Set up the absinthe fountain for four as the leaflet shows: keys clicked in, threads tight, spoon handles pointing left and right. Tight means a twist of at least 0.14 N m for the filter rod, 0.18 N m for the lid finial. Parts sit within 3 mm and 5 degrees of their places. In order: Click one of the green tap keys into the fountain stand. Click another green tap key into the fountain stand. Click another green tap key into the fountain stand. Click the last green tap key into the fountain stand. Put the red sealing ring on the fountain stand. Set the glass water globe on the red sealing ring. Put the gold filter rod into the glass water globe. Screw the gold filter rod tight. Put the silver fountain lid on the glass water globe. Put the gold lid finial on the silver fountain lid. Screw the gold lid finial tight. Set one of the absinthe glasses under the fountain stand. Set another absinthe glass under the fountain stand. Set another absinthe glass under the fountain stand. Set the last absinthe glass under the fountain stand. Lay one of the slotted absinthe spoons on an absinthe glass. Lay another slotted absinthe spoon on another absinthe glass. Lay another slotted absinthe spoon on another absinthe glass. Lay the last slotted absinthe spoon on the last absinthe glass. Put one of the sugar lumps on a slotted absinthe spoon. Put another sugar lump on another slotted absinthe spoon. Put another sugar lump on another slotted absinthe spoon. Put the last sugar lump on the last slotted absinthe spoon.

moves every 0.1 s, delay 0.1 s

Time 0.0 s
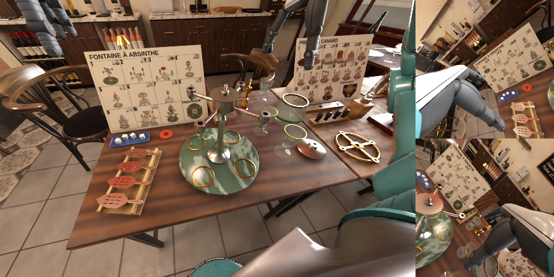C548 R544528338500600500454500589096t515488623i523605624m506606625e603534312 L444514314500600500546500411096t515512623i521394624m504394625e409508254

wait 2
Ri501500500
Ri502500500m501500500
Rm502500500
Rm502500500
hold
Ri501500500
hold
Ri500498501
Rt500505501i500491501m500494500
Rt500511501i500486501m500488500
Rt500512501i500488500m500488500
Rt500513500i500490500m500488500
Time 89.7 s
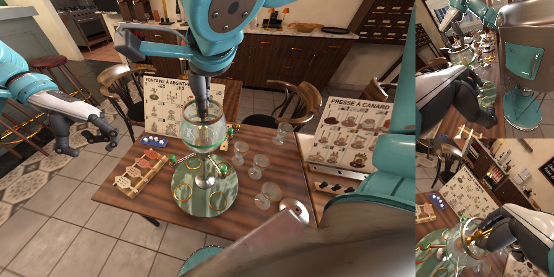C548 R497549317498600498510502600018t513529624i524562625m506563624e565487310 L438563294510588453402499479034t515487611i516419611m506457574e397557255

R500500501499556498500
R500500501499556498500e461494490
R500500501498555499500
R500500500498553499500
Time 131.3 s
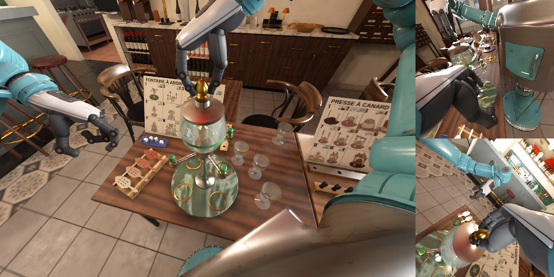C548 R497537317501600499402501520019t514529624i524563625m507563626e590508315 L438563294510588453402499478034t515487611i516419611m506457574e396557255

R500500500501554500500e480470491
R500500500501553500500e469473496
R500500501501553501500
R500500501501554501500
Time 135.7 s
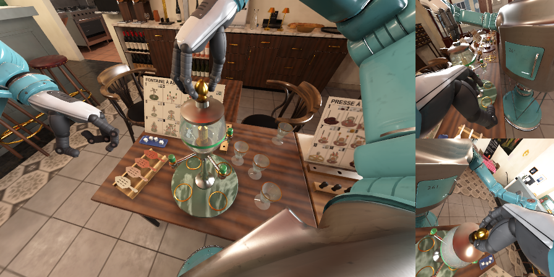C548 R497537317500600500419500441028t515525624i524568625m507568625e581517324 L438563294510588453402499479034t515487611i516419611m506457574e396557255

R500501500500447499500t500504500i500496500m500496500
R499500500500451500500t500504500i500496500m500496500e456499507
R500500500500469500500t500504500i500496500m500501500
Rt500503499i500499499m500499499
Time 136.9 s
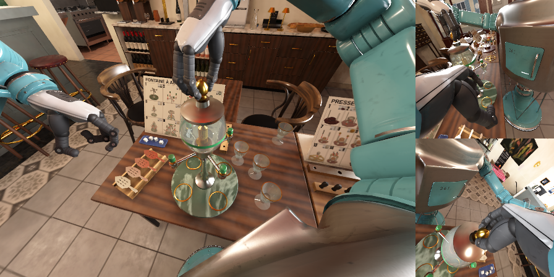C548 R497537316502600500418501443020t515530624i524564625m506564625e577517325 L438563294510588453402499478034t515487611i516419611m506457574e396557255

R500499500500552501500t502518495i498492498m500492497
R500499500500552501500t502518494i498491497m500491496
R499499500500553501500e510479484
R499499500500553501500
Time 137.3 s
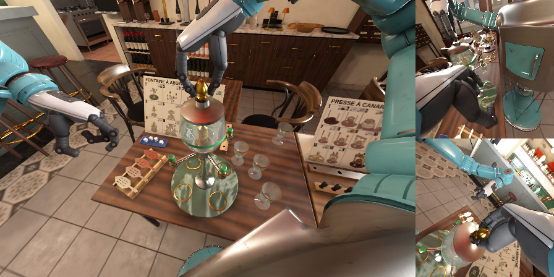C548 R497537316501600500401501516019t515530624i524564625m506564625e589512318 L438563294510588453402499478034t515487611i516419611m506457574e396557255

R499499500500552500500
R499499501500552500500e479464488
R499499501501553500500
R500499501501553500500e461468492
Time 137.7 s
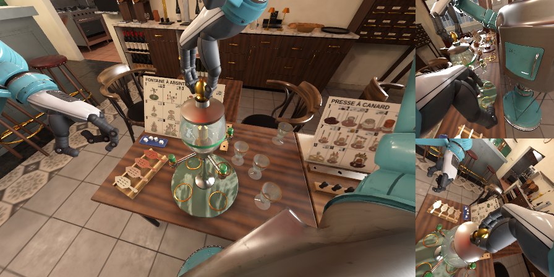C548 R497537316501600499440501580019t515530624i524563625m507564624e585499313 L438563294510588453402499479034t515487611i516419611m506457574e396557255

R500499501500553500500
R500499501500552500500
R500499501501552500500e455473482
R500499501501553500500
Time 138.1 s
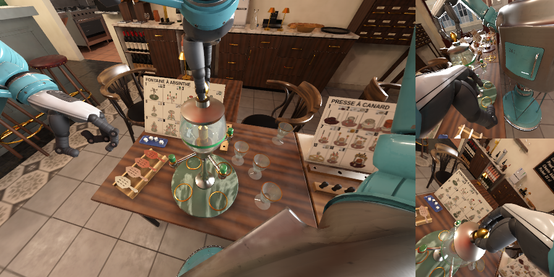C548 R497537316500600499513501599019t515529624i524563625m507564624e567487309 L438563294510588453402499479034t515487611i516419611m506457574e397557255

R500499501501553500500e458484484
R501499501500552499500
R501499501500552499500t504519494i499492498m499492497
R501499501500552500500
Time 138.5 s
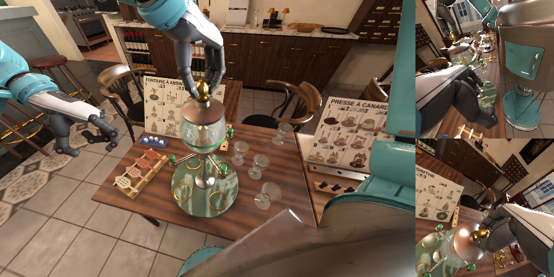C548 R497538317500600500578500562019t514529624i524563625m507564624e550480302 L438563294510588453402499479034t515487611i516419611m506457574e397557255

R501499500500550500500
R501499500499547500500t504518495i499493498m500493498e479498490
R501499500499532500500t501508498i499497499m500497499e485493485
Rt499500500i500501500m500501500
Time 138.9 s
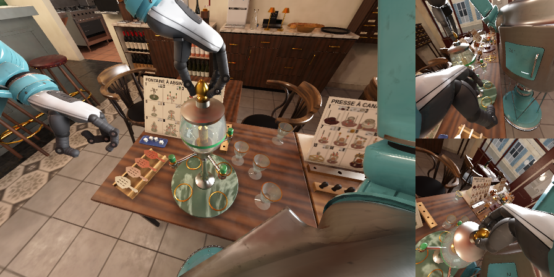C548 R497537316501600500600499497019t514529624i524563625m506564625e539480299 L438563294510588453402499479034t515487611i516419611m506457574e397557255

Rt500499500i500501500
Rt500499500i500502500m500502500
Rt501499500i500502500m500502500
Rt501498500i500504500m500504500
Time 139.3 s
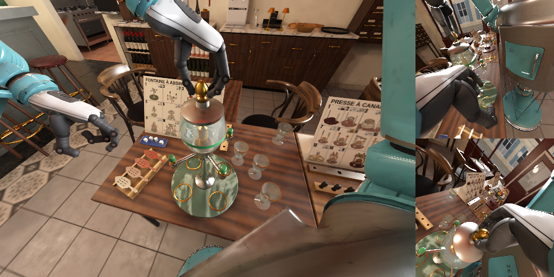C548 R497537317500600500600500492024t514526624i524564625m506565625e537479297 L438563294510588453402499479034t515487611i516419611m506457574e396557255

Rt501497500
hold
R499500500500494500500t500499500i500501500m500501500
R500500500500475500500i500501500m500501500
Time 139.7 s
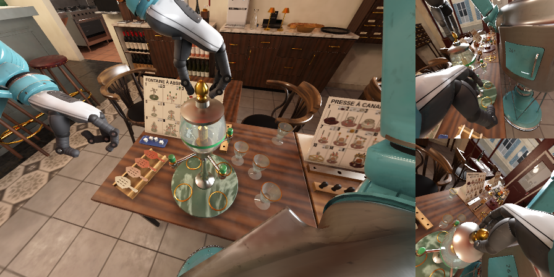C548 R497537317500600500600500492030t515524624i524568625m506569625e538479297 L438563294510588453402499478034t515487611i516419611m506457574e396557255

R500500500500457500500t501502500m501500500
R500500500500449500500t501507499i499498500m500498500e524495499
R500500500500448500500t501501500i500501500m501500500
R500500500500448500500i500500501
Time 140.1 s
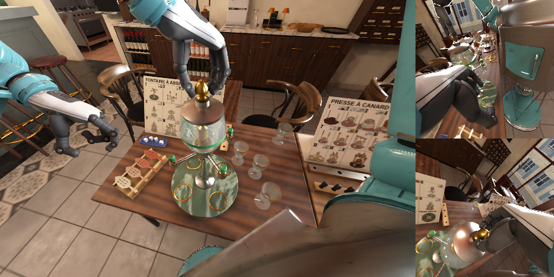C548 R497537317500600500585500553027t515526624i524568625m506568625e544477297 L438563294510588453402499478034t515487611i516419611m506457574e396557255

R501500500499448500500t499499500m500500501
R501500500499448500500i500499500
R500500500500449500500m500499500e544522522
R500500500500449501500
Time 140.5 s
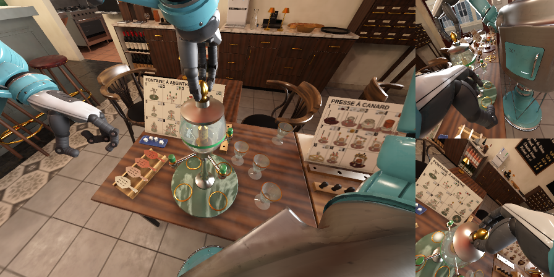C548 R497537317501600500524500597028t515525624i524568626m506568626e560480302 L438563294510588453402499478034t515487611i516419611m506457574e396557255

R500500500499449501500
R501500500499448500500
R501500500500448500500e539536513
R500500500500449500500
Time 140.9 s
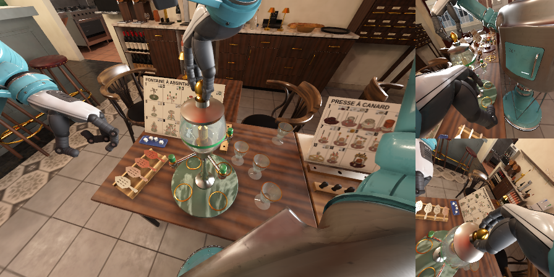C548 R497537316500600500450500586028t515525624i524568625m507568625e579494311 L438563294510588453402499478034t515487611i516419611m506457574e396557255

R500500500499449500500
R500501501499448500500
R500501501499448500500
R500500500499448500500e495519512
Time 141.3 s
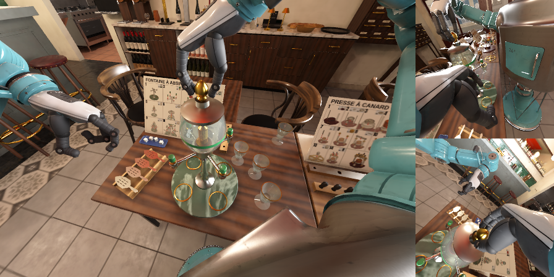C548 R497537317500600500404500528028t515525624i524568625m507568625e589509316 L438563294510588453402499478034t515487611i516419611m506457574e396557255

R500500500500448500500
R499500500500448500500
R499501501500447500500
R500501500500447500500e461505516
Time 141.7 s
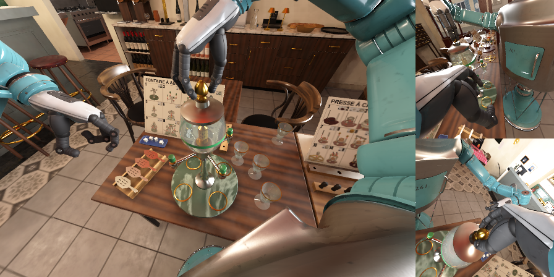C548 R497537317500600500411500454028t515525624i524568625m507568625e583516322 L438563294510588453402499479034t515487611i516419611m506457574e396557255

R500501500500448500500t500503500i500496500m500496500
R500500500500448499500t500504500i500495500m500495500
R500500500500454499500t500504500i500495500m500495500e457501507
R499500500501473499500t500501500i500499500m500499500
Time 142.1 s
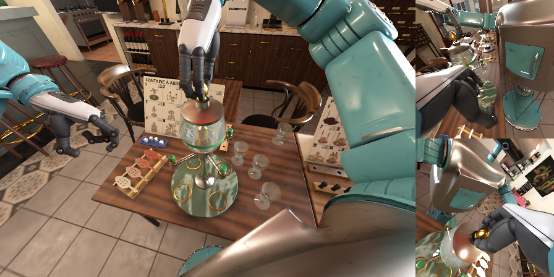C548 R497538317500600499468499405023t515527624i524565626m507565626e566519329 L438564294510588453402499479034t515487611i516419611m506457574e397557255

R500500500t501508498i499496498m499497498
Rt501515496i499492498m499494497
R501500500500507500500t502519494i498490497m499491496
R500500500500526500500m500492497
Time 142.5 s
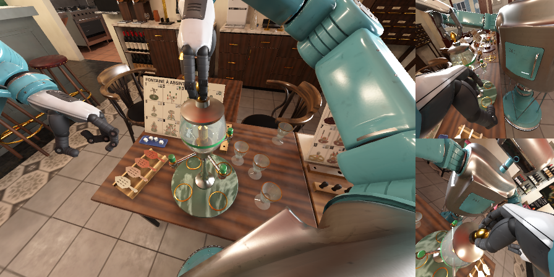C548 R497537317500600500482500402020t515529624i524564625m506564625e559518329 L438563294510588453402499479034t515487611i516419611m506457574e396557255

R501499500500543500500i498490497m500491497e539497493
R501499500500551500500
R500499500500552500500e545493485
R500499500500552500500t502517495
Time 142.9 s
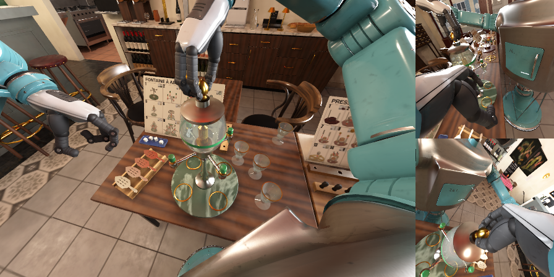C548 R497537316501600500428501431018t515530624i523564625m506563625e573517326 L438563294510588453402499478034t515487611i516419611m506457574e396557255

R500499499501553501500
R500499500501553501500
R500499500500552501500e518484483
R500499500500552501500
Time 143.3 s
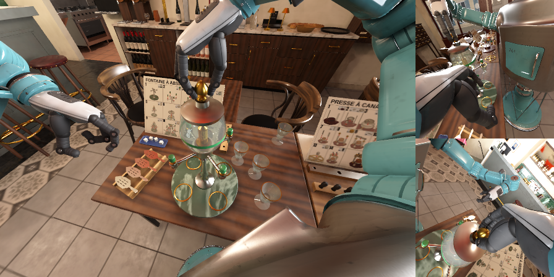C548 R497538317501600500400501501018t515530624i523563625m506563625e587514320 L438564294510588453402499478034t515487611i516419611m506457574e396557255

R499499500500552501500e498472486
R499499500500552500500
R500499500500553500500
R500499501501553500500
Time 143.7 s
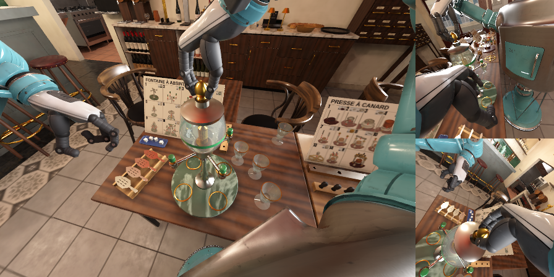C548 R497538316501600499428501570018t515530624i523563625m506563625e587503314 L438563294510588453402499479034t515487611i516419611m506457574e396557255

R500499501501553501500e460469492
R499499501501552501500
R499499501500552500500
R500499501500553500500e455474481
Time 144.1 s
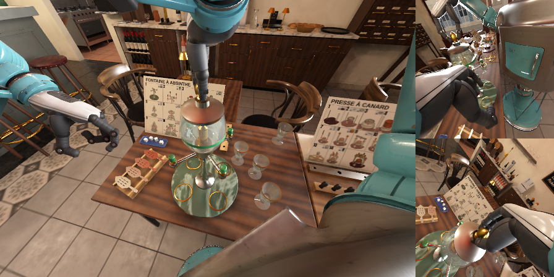C548 R497538316500600499497501600018t515529624i523563625m506562625e571489310 L438563294510588453402499479034t515487611i516419611m506457574e396557255

R500499501501553500500
R500499501501552500500e459485483
R500499501500552500500
R501499501500553500500
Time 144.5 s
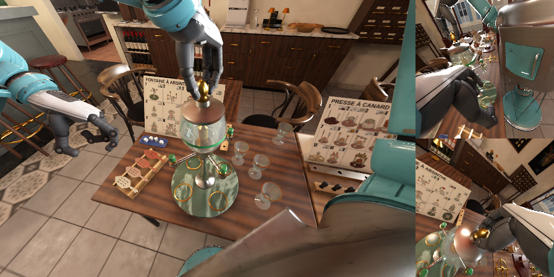C548 R497538316500600500568500573018t514529624i523563625m506562625e553480303 L438563294510588453402499479034t515487611i516419611m506457574e397557255

R501499501500552500500
R501499500500549500500e477501496
R501499500499544499500t502515496i499493498m500494498e479496488
R500499500499528500500t501506499i500497499m500498499e486494487
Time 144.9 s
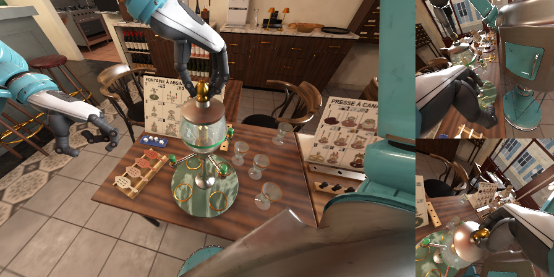C548 R497538316500600501599500517018t514529624i523563625m506562625e541480300 L438563294510588453402499479034t515487611i516419611m506457574e397557255

Rt500499500i500501500m500501500
R501499500i500501500
Rt501498500i499502500m500501500
Rt501499500i500502500m500502500
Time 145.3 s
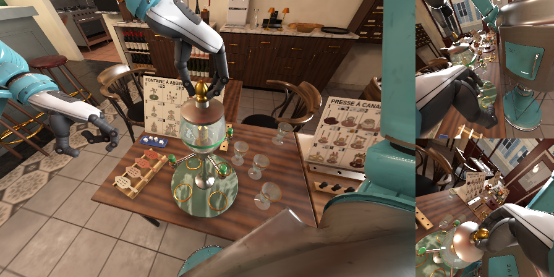C548 R497538317500600500600500492023t513526624i524564625m506564626e537479297 L438563294510588453402499479034t515487611i516419611m506457574e396557255

Rt501496500i500505500m500506500
Rt501496500i500505500
Rt501497500
R500500500500499500500t501500500
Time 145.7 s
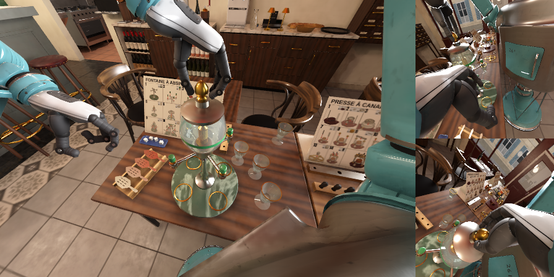C548 R497538317500600500600500492032t514523624i523569625m506570626e537479297 L438563294510588453402499478034t515487611i516419611m506457574e396557255

R500500500500484500500
R500500500500464500500t500502500i500499500m500498500
R500500500500452500500t500503500
R500500500500449500500t500501500m500499500e527496500
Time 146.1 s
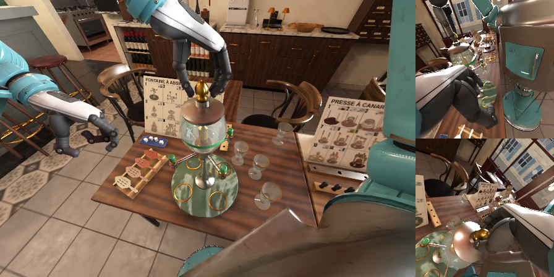C548 R497538317500600500596500526031t515524624i523570625m506569626e540478297 L438563294510588453402499478034t515487611i516419611m506457574e397557255

R500500500500448500500t500501500
R500500500500448500500i500499500
R500499500499449500500e541507511
R500500499499449500500e543517519
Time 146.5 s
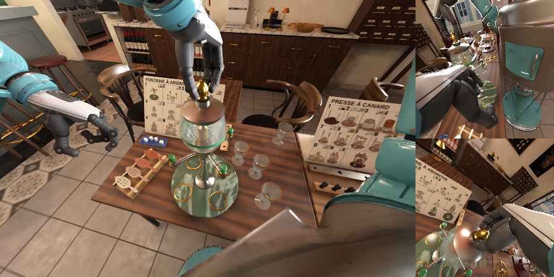C548 R497538317501600500551500586029t515525624i523569625m506569626e553478299 L438563294510588453402499478034t515487611i516419611m506457574e397557255

R500500499500448500500
R500500501499448501500
R501500501499449500500
R501500500500449500500
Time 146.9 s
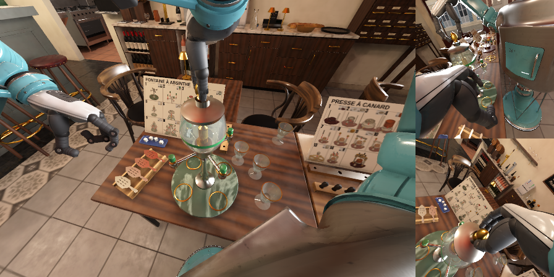C548 R497537316500600500476501597029t515525624i523568625m506569626e572487308 L438563294510588453402499478034t515487611i516419611m506457574e396557255

R500500500500448500500
R500501500499448500500e529536511
R501501501499448500500
R500500500499448500500
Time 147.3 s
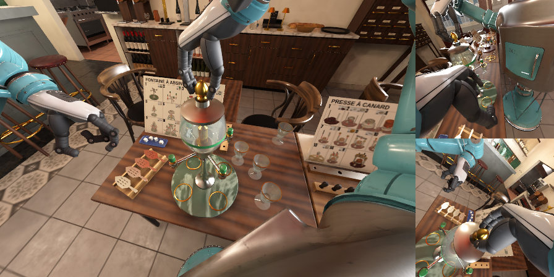C548 R497537316501600500421501562029t515525624i523568625m506569626e587503314 L438563294510588453402499478034t515487611i516419611m506457574e396557255

R500500501499448500500
R499500501499448500500
R500501500500448500500e481513515
R500501500500448500500
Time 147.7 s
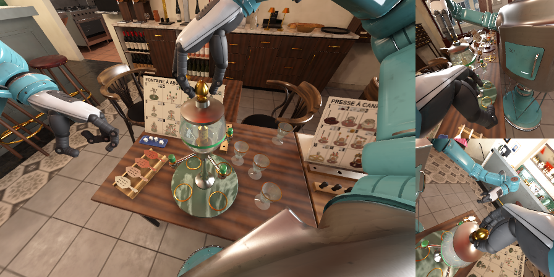C548 R497537316501600500402501480029t515525624i523568625m506569626e587514320 L438563294510588453402499478034t515487611i516419611m506457574e396557255

R499500500500448500500
R499500500500448500500t500501500i500499500m500498500e459504515
R500501500500448500500t500505500i500495500m500494500
R500500500500448500500
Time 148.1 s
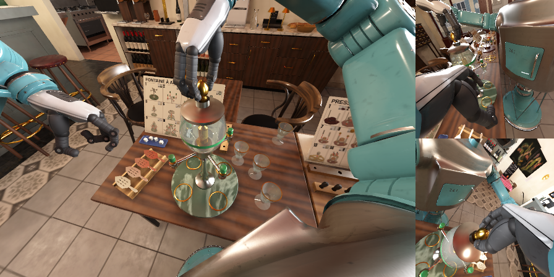C548 R497537316500600500443500418027t515525624i523568625m506568626e574518326 L438563294510588453402499479034t515487611i516419611m506457574e396557255

R500501500500463499500t500505500i500495500m500494500e465500505
R500501500501484499500t500502500i500499500m500498499
Rt500510497i500496498m500496497
Rt501517494i499492497m500493496
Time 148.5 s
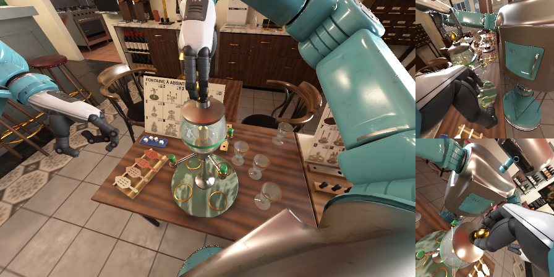C548 R497538317500600499482499402022t515528625i524565626m506564626e560518329 L438563294510588453402499479034t515487611i516419611m506457574e397557255

R500500500500515499500t502520493i499491497m500491496
R500499499500536499500m500490496
R501498499501549500500t501513496i499493498m500493497e545496490
R500498499501552501500t501511497m499494498
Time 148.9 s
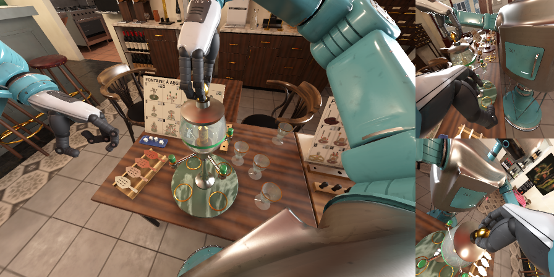C548 R497538317501600500459500409017t515531624i524563625m507563625e566519328 L438563294510588453402499478034t515487611i516419611m506457574e397557255

R500498499500552501500t502514496m499493497
R500498500500552501500t503516495i498492498m499492497e537490482
R500498500500552501500t503518495
R499498500500553501500m500492497
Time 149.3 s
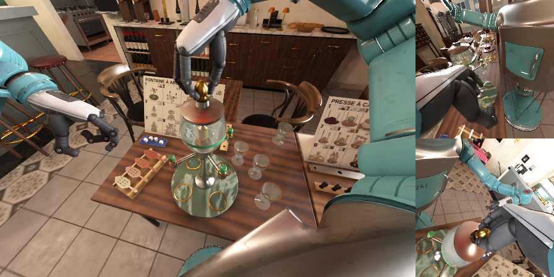C548 R497538317501600500404501472017t515531624i524563625m506563625e584516322 L438563294510588453402499478034t515487611i516419611m506457574e396557255

R499498500500553501500
R499498500500552501500i499491497e502474485
R499498500500552500500
R499498501500553500500
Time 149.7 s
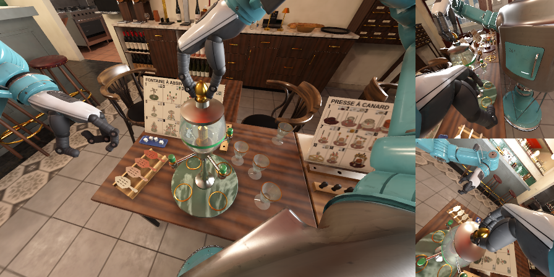C548 R497538316501600500408501538017t515531624i524563625m506562625e589508316 L438563294510588453402499478034t515487611i516419611m506457574e396557255

R499498501500553501500e472463488
R499498501501553501500e463467492
R499498501501553500500
R499498501500552500500
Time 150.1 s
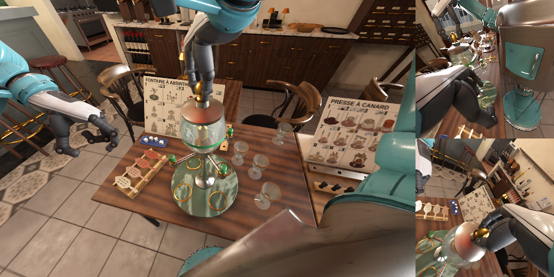C548 R497538316500600499469501595017t515531624i524563625m506562625e578494312 L438563294510588453402499479034t515487611i516419611m506457574e396557255

R500498501500552500500
R500498501500553499500e455475480
R500498501501553499500
R500498501501553499500
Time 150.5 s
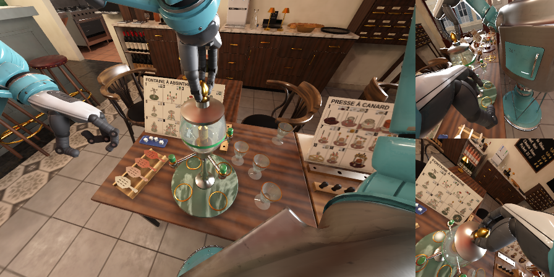C548 R497538316500600499535501594017t514530624i524562625m506562625e560483306 L438563294510588453402499479034t515487611i516419611m506457574e397557255

R501498501500553499500e464495490
R501498501499553499500t504518494
R501498501500551499500
R501498501500549499500e478500493
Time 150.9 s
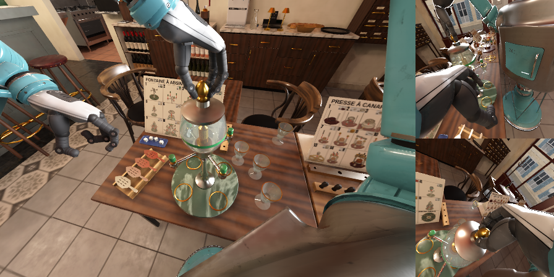C548 R497538316500600500594500534017t514531624i524562625m506562625e544480301 L438563294510588453402499479034t515487611i516419611m506457574e397557255

R501498500499537500500t502509498i499496499m500496499e483494487
R501498500499518500500t500500501i500501500m500500501
Rt500499500m500501500
Rt500499500i500502500m500501499
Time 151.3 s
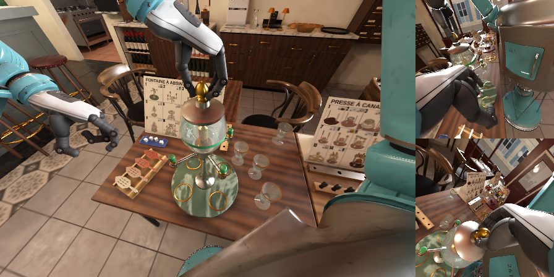C548 R497538317500600501600500492020t513528625i524564625m506563626e537479298 L438563294510588453402499479034t515487611i516419611m506457574e397557255

Rt501499499i500502500m500502499
Rt501499499i500503500m500503499
Rt501496499i500505500m500507499
Rt501496500m500506500
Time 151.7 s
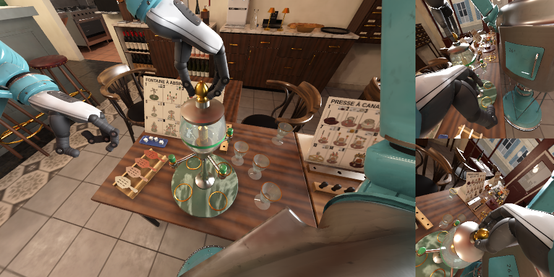C548 R497538317500600500600500492024t514526624i524566625m506566625e537479298 L438563294510588453402499479034t515487611i516419611m506457574e396557255

Rt501497500m500503500
Rt501499500
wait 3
R501500499500478500500
R501500500500457500500t500502500i499499500m500498500
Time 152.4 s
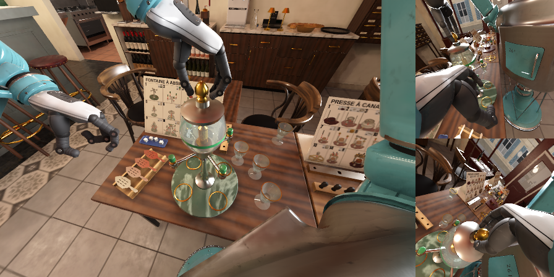C548 R497538317500600500600500492032t515523624i524570625m506571625e537479298 L438563294510588453402499478034t515487611i516419611m506457574e396557255

R500500499500449500500t500503500m500499500e523494498
R500500500500448500500t501511498i499495499m500495499
R500500500500448500500t500501500i500500501m500499500
R500500500500449501500t500508498i500497499m500496499
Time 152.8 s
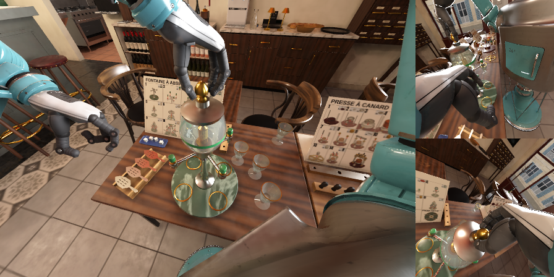C548 R497538317501600500582500558027t515527624i523568625m506569625e546477298 L438563294510588453402499478034t515487611i516419611m506457574e397557255

R501499500499449501500t500514496i500494498m500494498e543509511
R501500500499448500500t499497501i500501500m500501501e544521521
R501500500500448500500m500503501
R501500501500449500500t498494501m500503501
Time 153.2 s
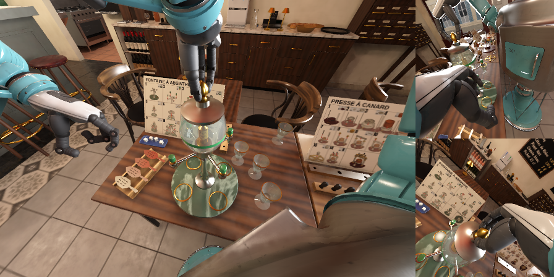C548 R497538316501600500518500598022t516529623i524566624m506566624e564482304 L438563294510588453402499478034t515487611i516419611m506457574e397557255

R501500500499449500500t499497501
R500500500499448500500t500499500
R500500501499448500500t500501500e536538512
R501500501499448500500
